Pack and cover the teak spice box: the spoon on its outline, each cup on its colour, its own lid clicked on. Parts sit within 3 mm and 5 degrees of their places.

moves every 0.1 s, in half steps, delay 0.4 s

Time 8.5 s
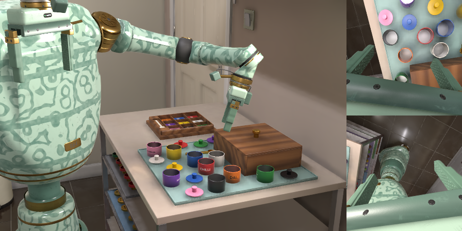C519 R435548463500600501443501418110e375516430 L540620586472596495504507600110e506568641

hold
hold
R500500500
hold
hold
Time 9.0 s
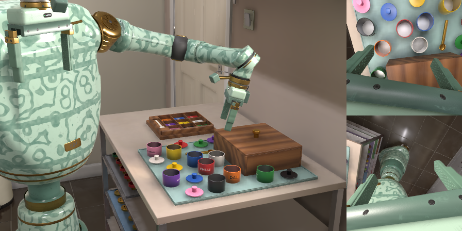C519 R435548463500600501443501418110e375516430 L540622595474597500500500600110e503567645

Le495522497
Le492536492
L499500502e491540490
Le491538488
Le492538485
L500500500e493528487
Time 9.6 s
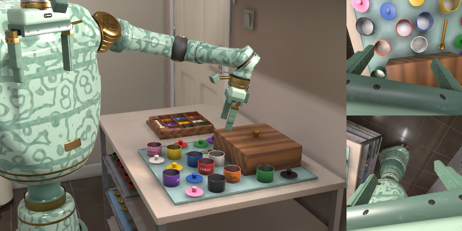C519 R435549463500600501443501418110e375516430 L540622594474597500500500600110e503571644

L500500500500500500500e496514493
hold
hold
L489506521500498500460e490486527
L476512547500496500460e475476551
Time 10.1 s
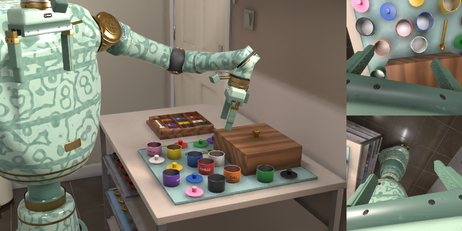C519 R435548463500600501443501418110e375516430 L540622594474597500500500600110e501579641

L466516570500494500460e458474566
L460518582500492500460e446472573
L459522584500492500460e442480566
L459528584500494500479e435496555
L459538584500494502500e430514544
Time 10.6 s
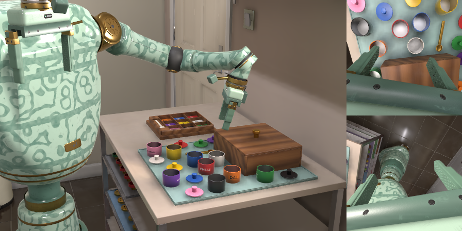C519 R435548463500600501443501418110e375516430 L537624601474597500498500600068e495575650

L460548580500492502500
L470558561502490501500
L477564543502490501500
L487554524
L494538510500496500500e483532490
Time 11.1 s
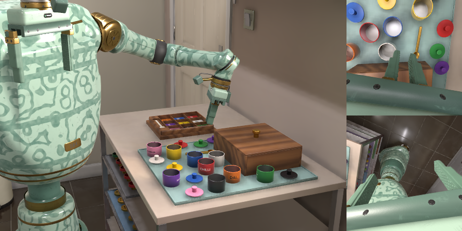C519 R435549463500600501443501418110e375516430 L526633625475597497491501600018e478576664

L498518500e492520492
hold
L498500500
hold
L498502500
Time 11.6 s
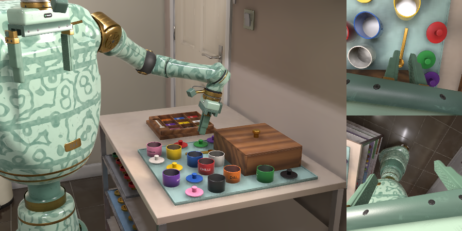C519 R435549463500600501443501418110e375516430 L523645631474597496485501599018e471585663

L498520499
L495540497
L495548497500498500500
L500548498e490536478
L500546500e492536475
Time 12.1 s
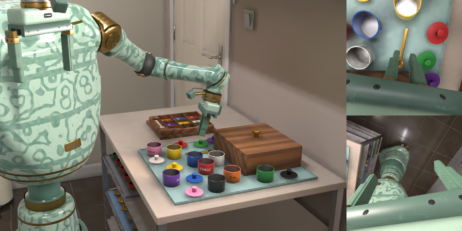C519 R435548463500600501443501418110e375516430 L522646631474597496485500599018e470586662

L500542500
L500532500
L500520500
hold
hold
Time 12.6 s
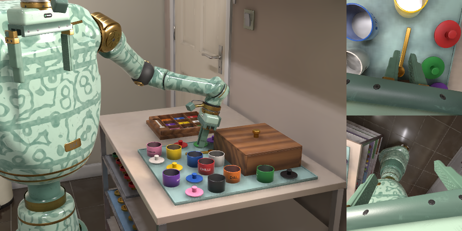C519 R435548463500600501443501418110e375516430 L522658631474596496485500599018e469595657

hold
L498500500
L498500500500500500482
hold
hold
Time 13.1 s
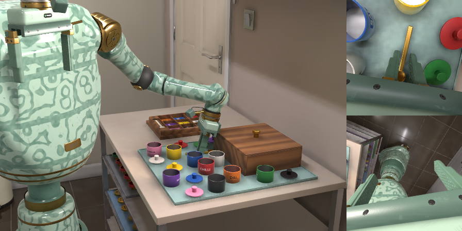C519 R435548463500600501443501418110e375516430 L522662631474597496485500599018e468596655

hold
L500494500
L500474502500504500500
L499454504502510500500
L494460510500520500500
L487476522500530500500e489490513
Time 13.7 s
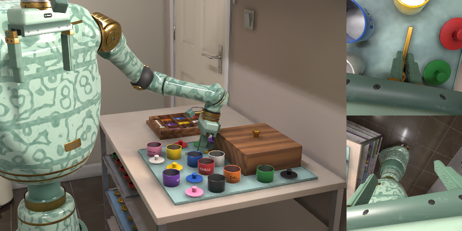C519 R435548463500600501443501418110e375516430 L522661631474597496485500599008e468596656

L475484543500534500500
L463486560500536500500
L455488577500534500500
L449490587502532500500e432500518
L450492584502534500500
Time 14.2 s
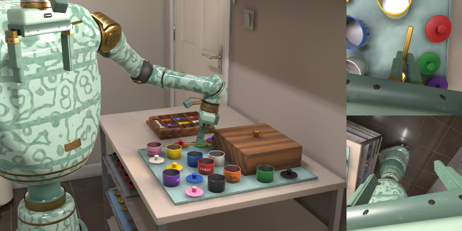C519 R435549463500600501443501418110e375516430 L518653638475597502509500600008e466591661

L456494574502536500500
L460494572502536500500
L460494572502536500500
L460494572502536500500e447508494
L459492570502536500500e448510490
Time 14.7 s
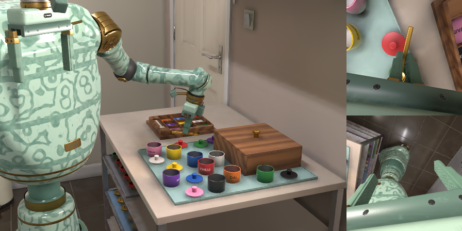C519 R435548463500600501443501418110e375516430 L506651659477597510541500591008e449591666

L459492570502536500500e451506491
L460494572502536500500e453504491
L457496578502536500500e452504489
L452496584502536500500e454500490
L457500576502536500500
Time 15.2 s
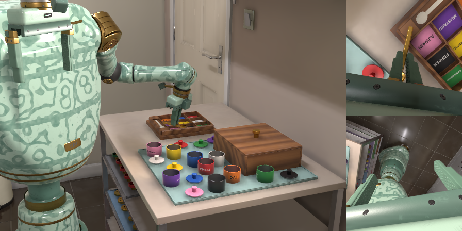C519 R435548463500600501443501418110e375516430 L496649677481597517566500575008e434592664

L464506564502536500500
L476512545502534500500
L484514529502532500500
L493512514500524500500
L497508505500514500500
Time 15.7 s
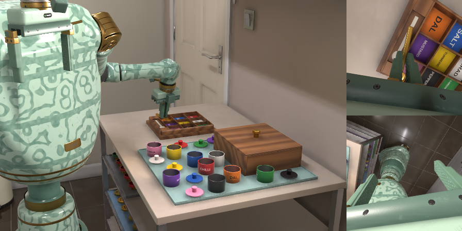C519 R435548463500600501443501418110e375516430 L484649698488597523589500546008e423592662

L500504500500508500500
hold
hold
L499500494
L496502491
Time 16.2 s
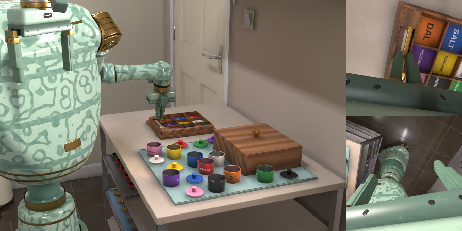C519 R435548463500600501443501418110e375516430 L482651701492597525595500531008e420592661

L496510491500502500500
L497518495
L498520499
L500516500
L500508500
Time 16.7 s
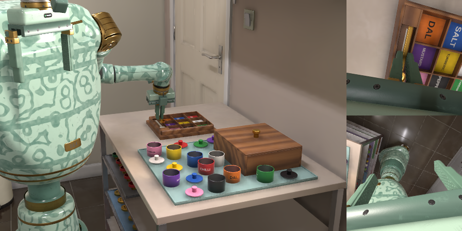C519 R435548463500600501443501418110e375516430 L482653699492597525595500530008e419592660

hold
hold
L500500500500500500510
L500500500500500500503
hold
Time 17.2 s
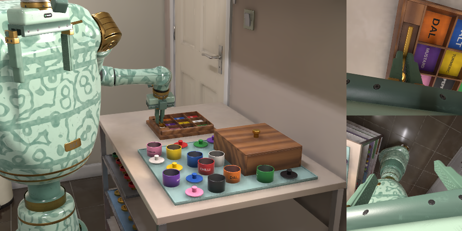C519 R435548463500600501443501418110e375516430 L482656699492597525595500530008e419594659

hold
L500490500
L500476500e496496501
L498474500
L498486500
hold
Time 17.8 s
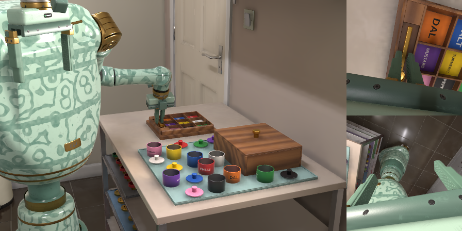C519 R435548463500600501443501418110e375516430 L482656699492597525595500530011e419593660

hold
hold
L500472500502502500540
L501450496504506499540
L507458469506516499540
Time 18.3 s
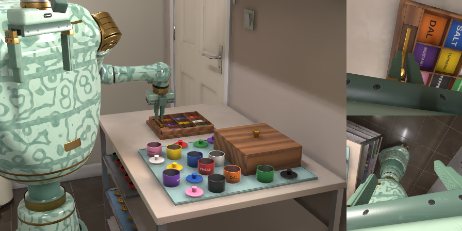C519 R435548463500600501443501418110e375516430 L482652699492597525595500530011e418593660

L513478437508526498523
L520492415510524500500e486512485
L521500402508520500500e496520484
L523504400508522498500e501520485
L525506399508526498500e507520488
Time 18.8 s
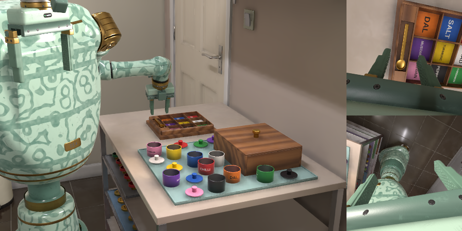C519 R435548463500600501443501418110e375516430 L484644690497595531599498517066e415590661

L532506402510528500500e520522491
L538506404512530499500e535526491
L550504408510530498500e549532490
L554504411510530498500e561536487
L559504414510528500500
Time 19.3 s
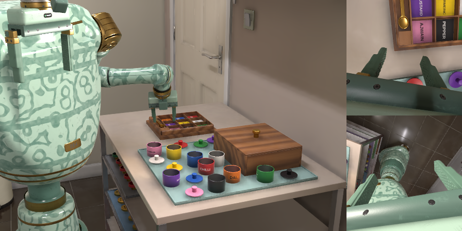C519 R435548463500600501443501418110e375516430 L490645666505592539600496496066e416595657

L565504412510526498500
L568504416508526498500
L571506419508524498500
L572504423508522498500
L576504422508522498500
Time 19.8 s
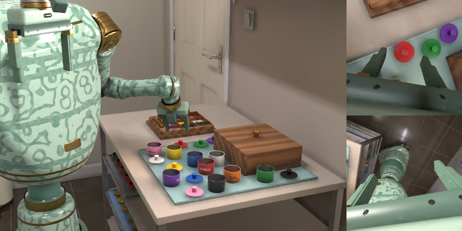C519 R435548463500600501443501418110e375516430 L505646641518587545595496469066e433605652

L574504424506522499500
L572502431506520499500
L562502442504516499500
L545502458502512500500
L527502475
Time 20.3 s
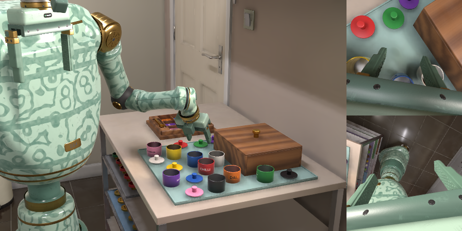C519 R435548463500600501443501418110e375516430 L525647620529583547586499450066e456613641

L512502489500504498500
L503500497
hold
hold
hold
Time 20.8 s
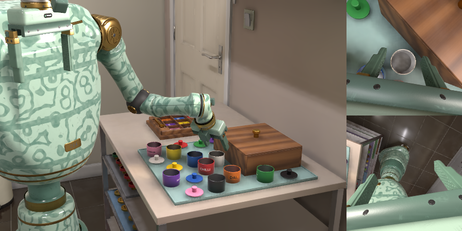C519 R435548463500600501443501418110e375516430 L536648610533582547581500442066e467613634

L497520497
L497538495
L499540496
L500530500
L500516500
L498504500
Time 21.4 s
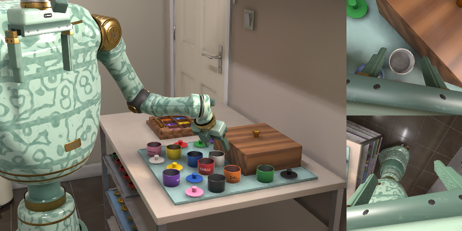C519 R435548463500600501443501418110e375516430 L536651609534582546581500441066e467612635

hold
hold
L500500500500500500483
hold
hold
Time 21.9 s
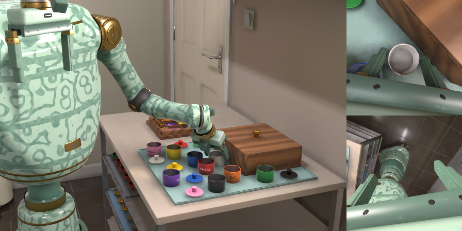C519 R435548463500600501443501418110e375516430 L536656609534582546581500441066e468612636

hold
L500494500
L500472500500500500494
L497448505
L484440527500502500500
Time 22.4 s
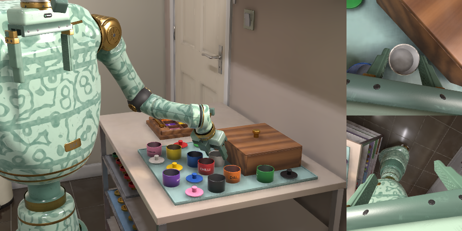C519 R435548463500600501443501418110e375516430 L536656609534582546581500441055e468612636

L472446552500504500500
L461464575
L454482589
L451494594502502501500
L453498594
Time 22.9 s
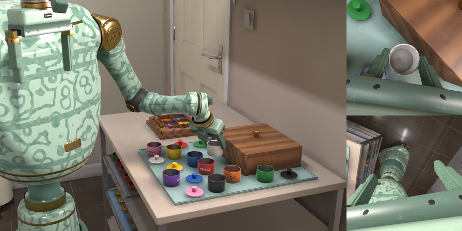C519 R435549463500600501443501418110e375516430 L532644616535582545580499440055e463611640

L459498594500502500500
L466496597500504500500
L475496601502504500500
L482498603502502500500e437448530
L488498604502502500500e432480506
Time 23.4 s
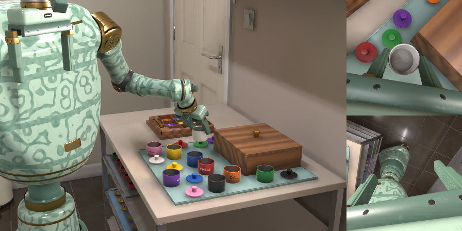C519 R435548463500600501443501418110e375516430 L521642639535582544579499438055e447595662

L494496602502504500500e433510486
L498498603e444526474
L500498603500502498500e461526475
L504500602500502498500e481512488
L506500601e498510492
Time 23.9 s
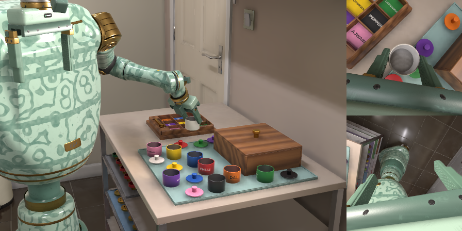C519 R435549463500600501443501418110e375516430 L517642667537582543576500435055e430586668

L510498600502502500500e511502502
L513500594e517488512
L513500577e520484516
L509498555500502500500e519488512
L506500532e512494505
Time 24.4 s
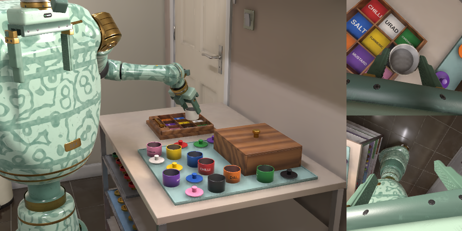C519 R435548463500600501443501418110e375516430 L518641695538582543575500434055e426588665

L501500514e507496502
L501500504
hold
L500500500
hold
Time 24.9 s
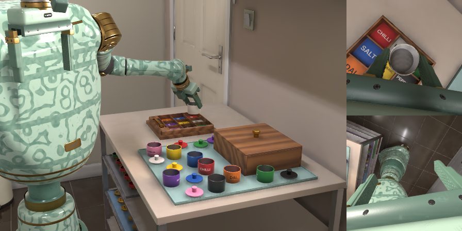C519 R435548463500600501443501418110e375516430 L520641709538582542574500433055e429585668

L502500501
L514506517
L526516533
L523530527
L511538512
L503538503
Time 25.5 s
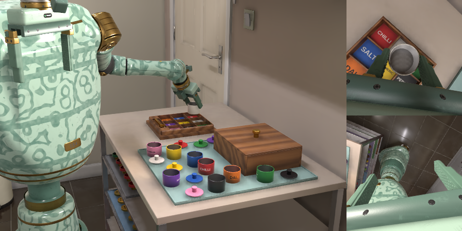C519 R435548463500600501443501418110e375516430 L522642710539582542574500433055e431585669

L500534500
L500530498
L498526499
L498516499
hold
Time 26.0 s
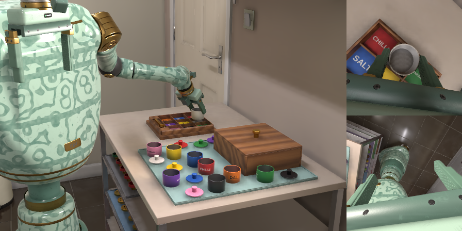C519 R435548463500600501443501418110e375516430 L525652714539582542574500433055e438588668

hold
hold
L500500500500500500511
hold
hold
hold
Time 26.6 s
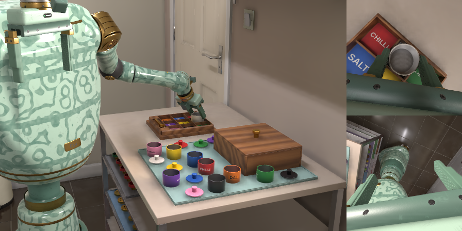C519 R435548463500600501443501418110e375516430 L525654714538582543574500433055e438589667

L500496500
L500472500500502500500
L501452494500508500500e482482511
L502456465500520498500
L502476432500528498500
L504490406500528500500
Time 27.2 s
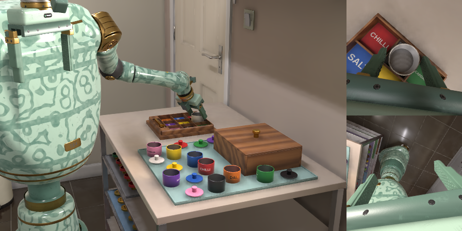C519 R435548463500600501443501418110e375516430 L525652714539582542574500432066e438588668

L503498392500524500500e472512488
L501502386500524500500e476516485
L503502386498526500500e481512488
L504502388498528500500e489510490
L503502386500528500500e494512491
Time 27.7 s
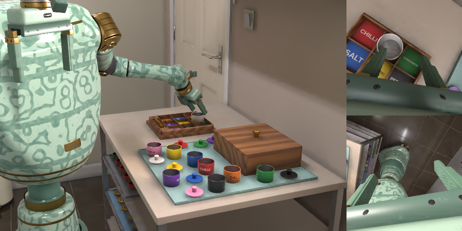C519 R435548463500600501443501418110e375516430 L526646698546582534559500419066e429587667

L503502384500528500500e498512492
L503502384498530500500e502512493
L501502386498530500500e508514492
L502502388500528500500e515516492
L501500386500528500500e520518491
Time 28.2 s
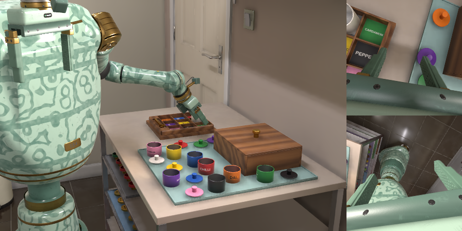C519 R435549463500600501443501418110e375516430 L526647667553582522538501407066e426590664

L501500386498530500500e524518490
L501502386498530500500e530520489
L501502386500530500500e536524487
L501502386500530500500e541526484
L500500389498528500500e544526479
